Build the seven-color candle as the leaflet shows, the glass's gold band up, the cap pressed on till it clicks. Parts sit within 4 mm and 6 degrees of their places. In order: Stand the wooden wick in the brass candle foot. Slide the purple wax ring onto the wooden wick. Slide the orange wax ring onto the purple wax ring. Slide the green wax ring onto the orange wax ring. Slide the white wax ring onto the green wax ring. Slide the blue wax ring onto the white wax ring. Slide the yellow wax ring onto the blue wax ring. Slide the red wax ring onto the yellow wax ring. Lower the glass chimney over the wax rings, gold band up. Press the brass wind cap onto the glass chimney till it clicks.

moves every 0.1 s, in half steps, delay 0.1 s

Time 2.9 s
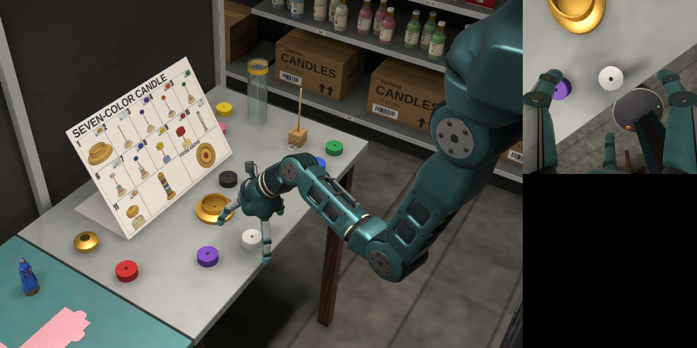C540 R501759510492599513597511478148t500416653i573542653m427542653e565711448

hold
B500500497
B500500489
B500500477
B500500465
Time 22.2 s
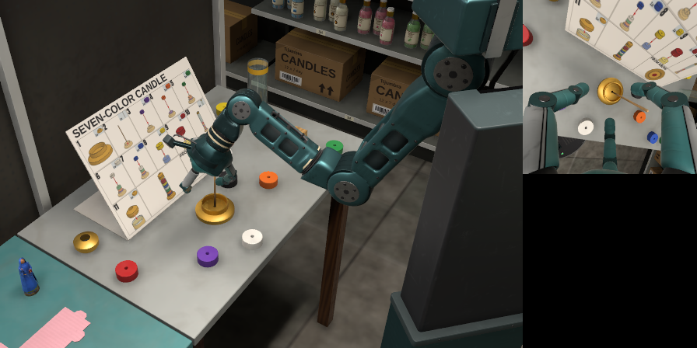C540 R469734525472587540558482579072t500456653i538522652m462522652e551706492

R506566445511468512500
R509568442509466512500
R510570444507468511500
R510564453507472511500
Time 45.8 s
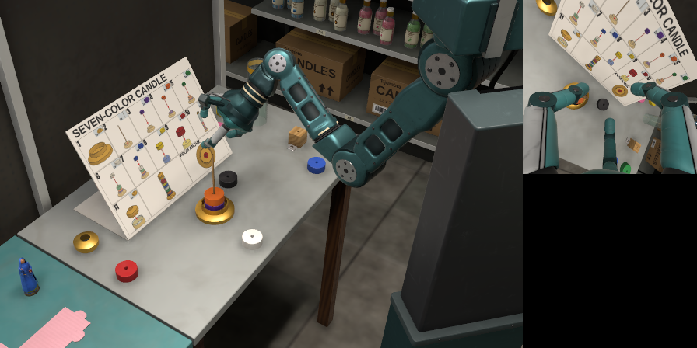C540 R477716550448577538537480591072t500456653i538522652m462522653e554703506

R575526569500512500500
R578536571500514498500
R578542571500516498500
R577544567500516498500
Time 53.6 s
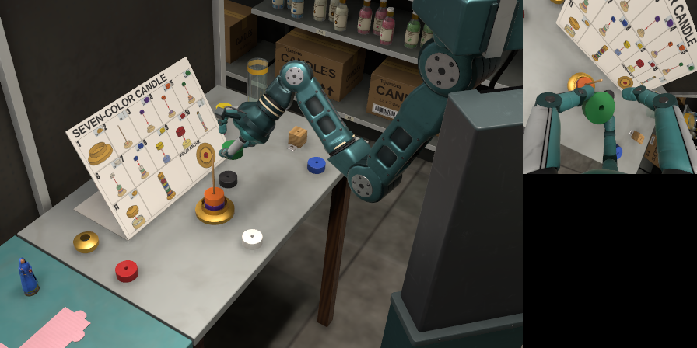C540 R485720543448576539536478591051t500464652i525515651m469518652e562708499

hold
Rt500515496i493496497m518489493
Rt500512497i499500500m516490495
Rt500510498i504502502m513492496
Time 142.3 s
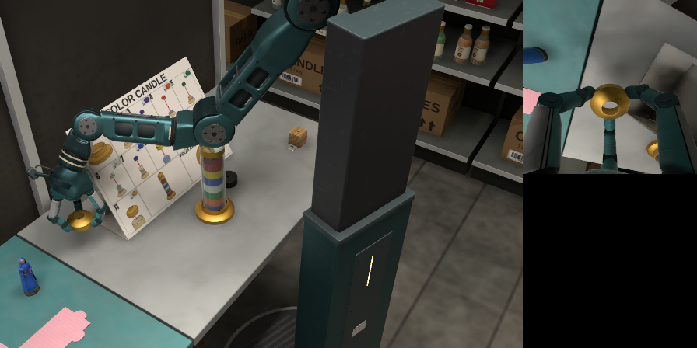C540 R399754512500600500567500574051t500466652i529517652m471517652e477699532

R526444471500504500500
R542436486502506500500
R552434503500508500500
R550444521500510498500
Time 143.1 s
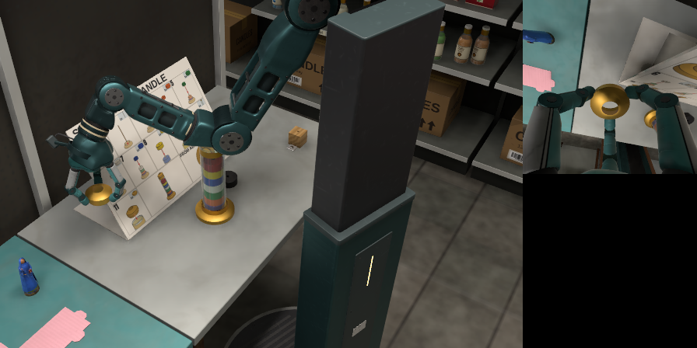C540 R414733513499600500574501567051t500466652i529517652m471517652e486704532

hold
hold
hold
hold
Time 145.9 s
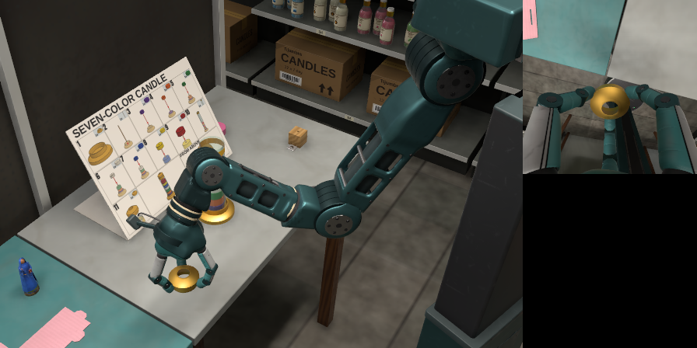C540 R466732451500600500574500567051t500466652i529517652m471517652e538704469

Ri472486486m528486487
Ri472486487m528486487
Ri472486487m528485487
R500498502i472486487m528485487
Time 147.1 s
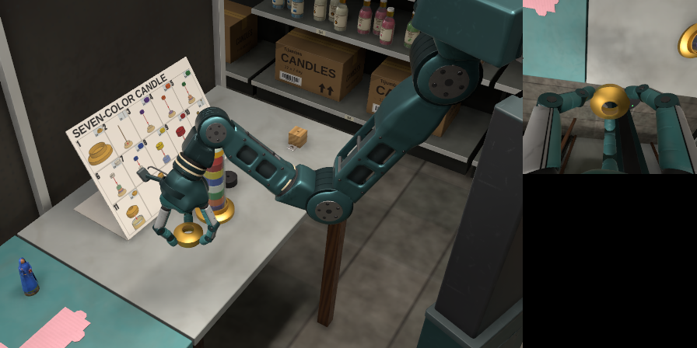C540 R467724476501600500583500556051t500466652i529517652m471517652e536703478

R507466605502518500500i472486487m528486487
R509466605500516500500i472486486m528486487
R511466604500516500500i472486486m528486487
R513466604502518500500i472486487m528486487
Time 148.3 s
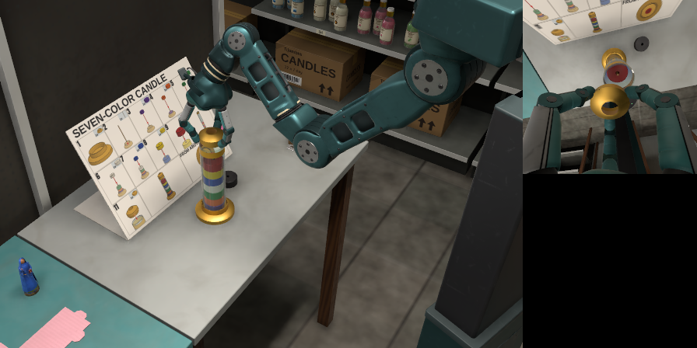C540 R476711538500600500597500523051t500466652i529517652m471517652e533693508

R504506518i471486486m529486487
Ri472486486m528486487
Ri472486486m528486487
Ri472487486m528486487
Ri471486486m529486487
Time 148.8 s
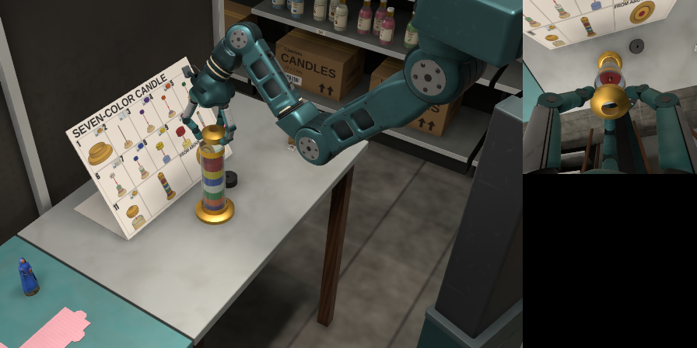C540 R476713542500600500598500521051t500466652i529517652m471517652e534693510

Ri471486486m529486487
Ri471486486m529486486
Ri471487486m529486486
Ri471487486m529486487
Ri471487486m529486487
R500502500i471487486m529486487
R494508508i471487486m529486486
R489514515i471487486m529486487
R489518513502500502500i471487486m529486487
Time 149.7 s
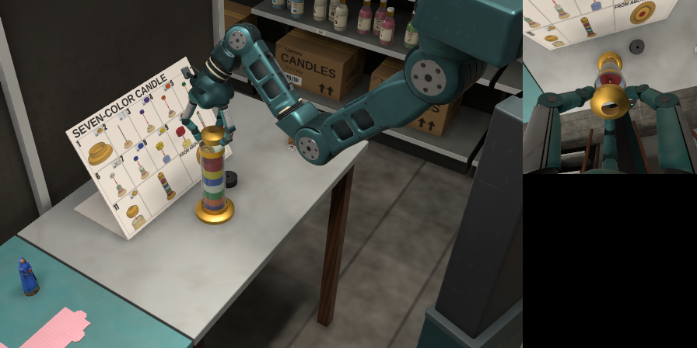C540 R476714542500600500598500521051t500466652i529517652m471517652e534693510

R495522507i471487486m529486487
R498520502i471487486m529486486
R500514500i471487486m529486487
R500510498i471487486m529486487
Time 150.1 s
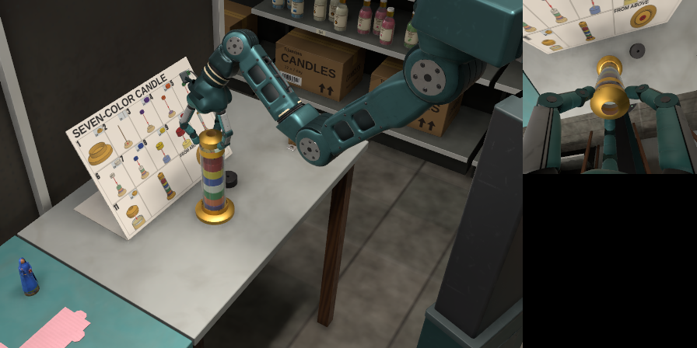C540 R474718544500600501598500521051t500466652i529517652m471517652e535693510

R500510500i471487486m529486487
R500506500i471487486m529486486
Ri471487486m529486486
Ri471487486m529486487
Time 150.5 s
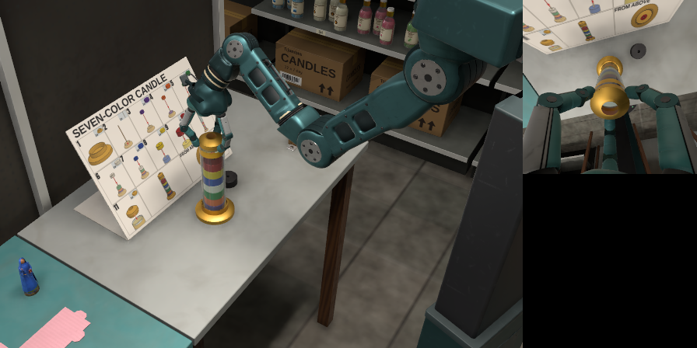C540 R474719544500600501598500521051t500466652i529517652m471517652e535694509

Ri471487486m529486487
R500502500i471487486m529486487
R500506500i471487486m529486487
R500510500i471487486m529486487
R500514500i471487486m529486487
R500520500i471487486m529486487
R500524500i471487486m529486486
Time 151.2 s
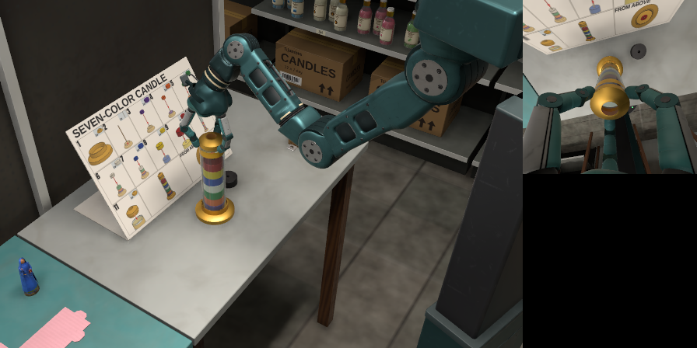C540 R474720544499600501598501521051t500466652i529517651m471517652e536694509

R500526500t500522492i470486486m529485487
Rt500524490m530483485
Rt500525489i469482484m531482484
R500520500
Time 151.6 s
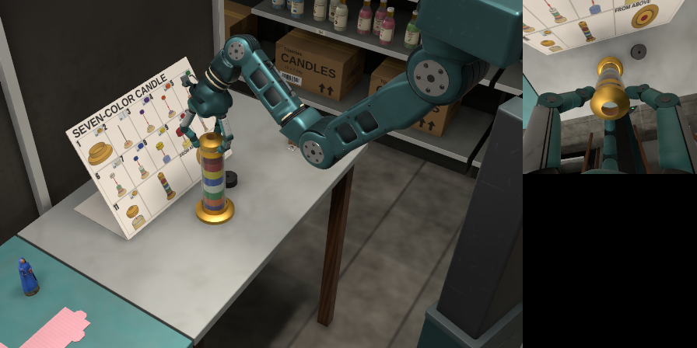C540 R474720544499600501598501521051t500467652i529517651m471517651e536694509

R500512500t500526489i468481483m532481483
R500506500t500527489i467481482m534481482
R500500500t500527488
R500496500i466481481m534480481
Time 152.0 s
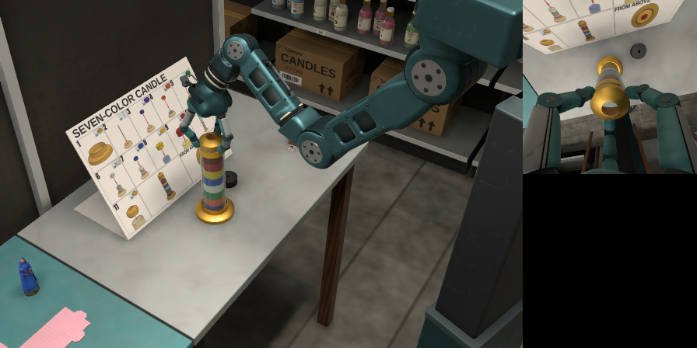C540 R474720544500600501598500521050t500467651i529517651m471517651e536694509

R500496500
R500494500
hold
hold
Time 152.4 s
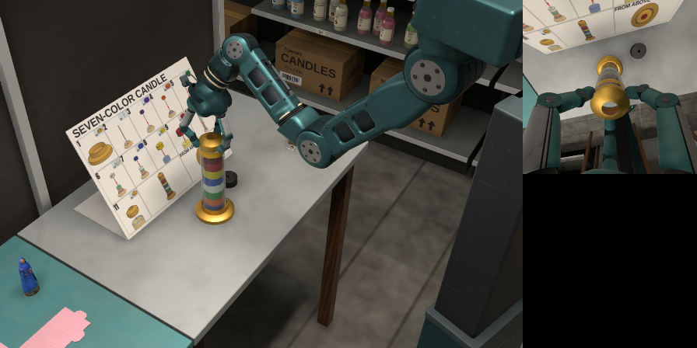C540 R474720544500600501598500521050t500467651i529517651m471517651e535694509

hold
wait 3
R500500500
hold
R502502500
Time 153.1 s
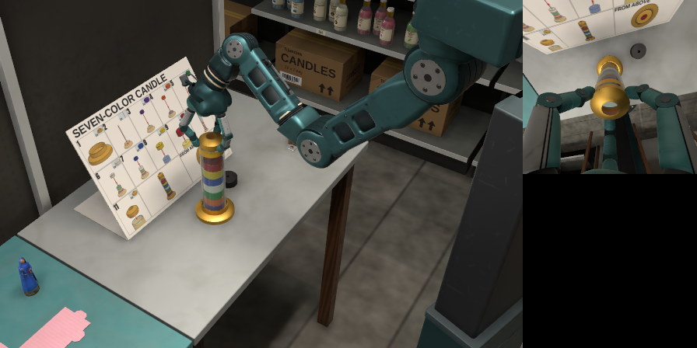C540 R474720544500600501598500521050t500467651i529517651m471517651e535694509

R502502500t500521492i474485488m527484487
Rt500507498i490495497m510494497
Rt500499500i500500501m500500501
Rt500499500i501500500m499500500
Rt500499500i501501500m499501500
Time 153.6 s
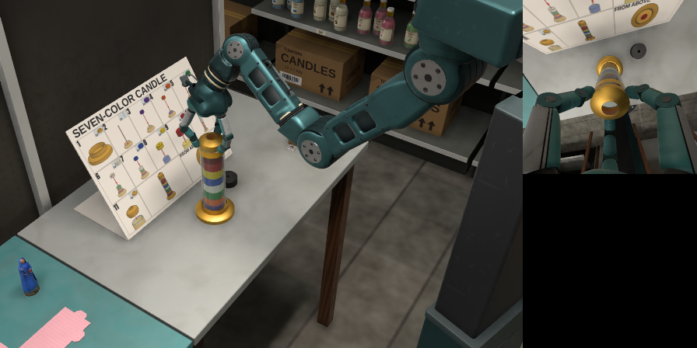C540 R474720544500600501598500521054t500465652i531518652m470518652e536694509

Rt500499499i501501499m499501499
Rt500495500i505503500m495503500
Rt500491500i507504500m492504500
Rt500493501m494504501
hold
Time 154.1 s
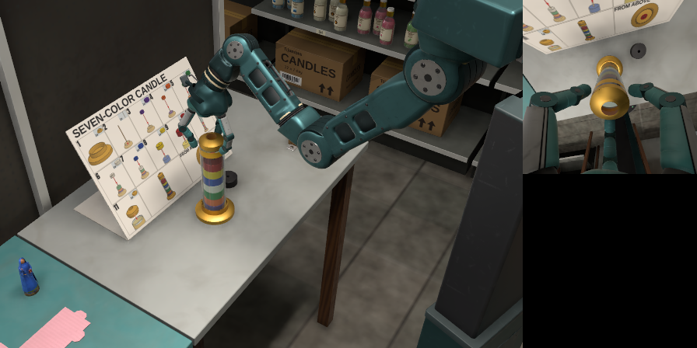C540 R475720544500600501598500521067t500458652i536521652m464521652e536694509

hold
hold
R500484500t500494500i505503501m495503500
R500468498t500497500i503502501m497501500
R501456494t500493500i507504500m493504500
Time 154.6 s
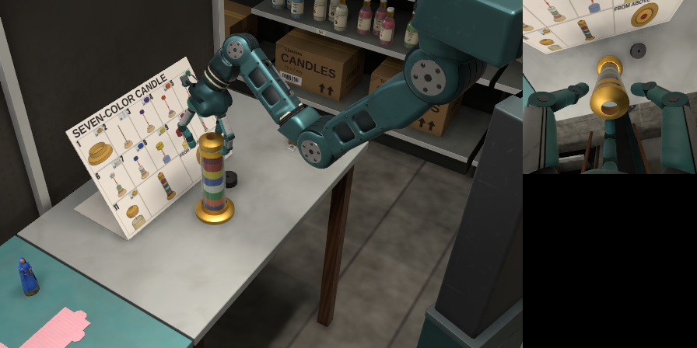C540 R475719544500600501598500521074t500455652i539523652m461523653e535694509

R504454481t500489500i510506500m490506500
R508460455t500485500i513507500m487507500
R512470434t500489500
R514482425
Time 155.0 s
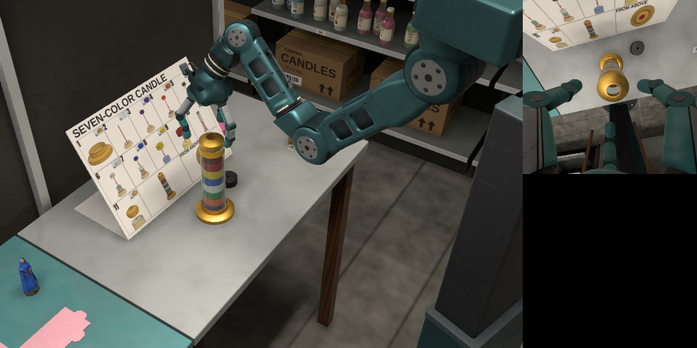C540 R475710539499600501598500521098t500442652i549529653m451529653e533693509

R514490427
R511496440
R509500457
R505502478
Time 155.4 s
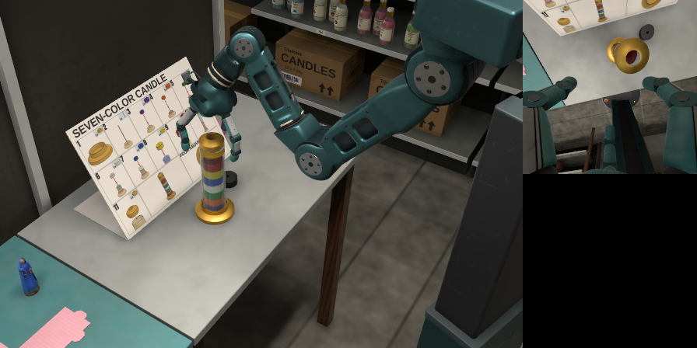C540 R478707525499600501598500521109t500437652i554531653m446531653e534697502

R501500494
hold
hold
R500500500
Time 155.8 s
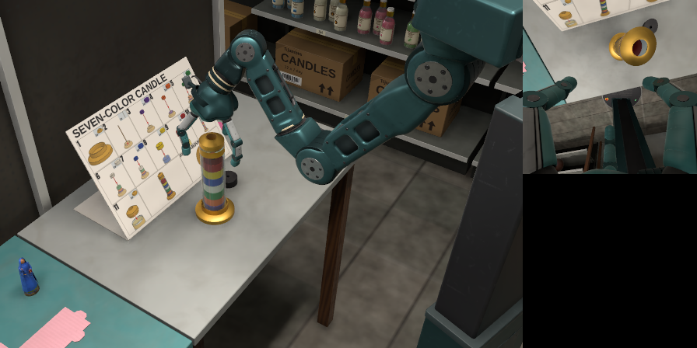C540 R479707522500600501598500521109t500437652i554531653m446531653e534697500

hold
hold
hold
hold
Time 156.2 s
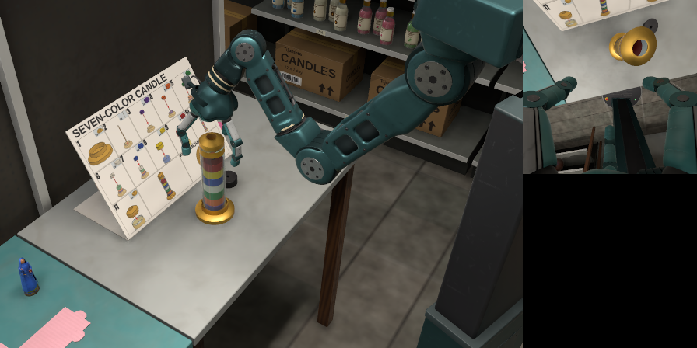C540 R479707522500600501598500521109t500437652i554531653m446531653e534697501

hold
hold
hold
hold
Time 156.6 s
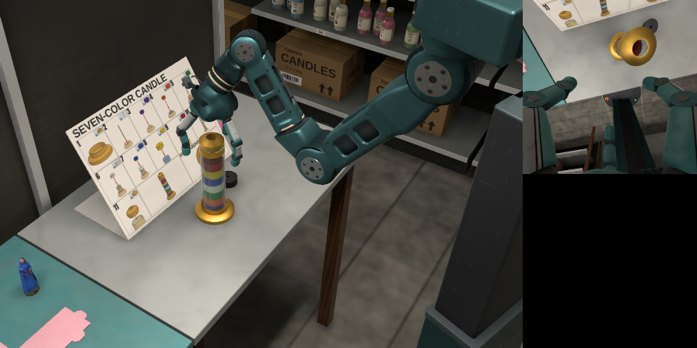C540 R479707522500600501598500521109t500437652i554531653m446531653e534697501

done
